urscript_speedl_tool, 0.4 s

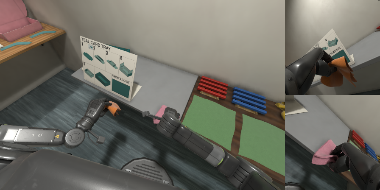R 129 603 282, 2 100 3, 41 -4 91, 16, tips 16 40 121, 21 69 124, 4 72 124, -12 72 122, -28 74 109. L -182 529 333, 25 71 66, -24 71 -66, 4, tips 14 -35 125, 21 -54 127, 3 -54 127, -13 -48 122, -28 -49 110. Base. Head 14 52. Camera 1432, 0 79 61, 100 0 0

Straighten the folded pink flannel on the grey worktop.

speedl(in_tool([0.000, 0.000, 0.000, 0.00, 0.00, 0.00]), a=5) # right
rq_move(205) # right
set_thumb([-0.003, -0.026, 0.010]) # right
set_index([0.001, 0.006, 0.004]) # right
set_middle([0.000, -0.002, 0.002]) # right
set_ring([0.000, -0.011, 0.000]) # right
set_little([0.000, -0.013, 0.000]) # right
speedl(in_tool([0.000, 0.000, 0.000, 0.00, 0.00, 0.00]), a=5) # left
rq_move(255) # left
set_thumb([0.000, 0.000, 0.000]) # left
set_index([0.000, 0.000, 0.000]) # left
set_middle([0.000, 0.000, 0.000]) # left
set_ring([0.000, 0.000, 0.000]) # left
set_little([0.000, 0.000, 0.000]) # left
set_base([0.000, 0.000, 0.000])
set_head([0.00, 0.00])
